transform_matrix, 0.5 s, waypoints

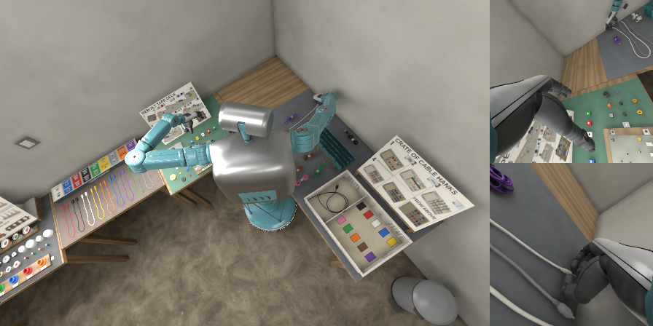R 571 -462 -4, 7 -12 -99, 89 46 1, 6, tips 18 32 106, 18 62 107, 6 43 74. L 348 346 308, 0 0 -100, -83 56 0, 96, tips 15 12 123, 21 -106 124, 4 -106 125. Base. Camera -437 -107 1450, 39 14 -91, -6 -98 -17
right matrix: -0.455 0.887 0.070 0.571 0.879 0.461 -0.124 -0.462 -0.143 0.005 -0.990 -0.004; gripper: 0.006; thumb: 0.018 0.032 0.106; index: 0.018 0.062 0.107; middle: 0.006 0.043 0.074
left matrix: -0.559 -0.829 0.004 0.348 -0.829 0.559 -0.001 0.346 -0.002 -0.004 -1.000 0.308; gripper: 0.096; thumb: 0.015 0.012 0.123; index: 0.021 -0.106 0.124; middle: 0.004 -0.106 0.125
base: 0.000 0.000 0.000

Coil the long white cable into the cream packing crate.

right matrix: -0.452 0.890 0.063 0.570 0.882 0.456 -0.119 -0.462 -0.134 0.001 -0.991 -0.005; gripper: 0.000; thumb: 0.017 0.036 0.106; index: 0.018 0.057 0.108; middle: 0.006 0.044 0.074
left matrix: -0.559 -0.829 0.004 0.348 -0.829 0.559 -0.001 0.345 -0.001 -0.004 -1.000 0.308
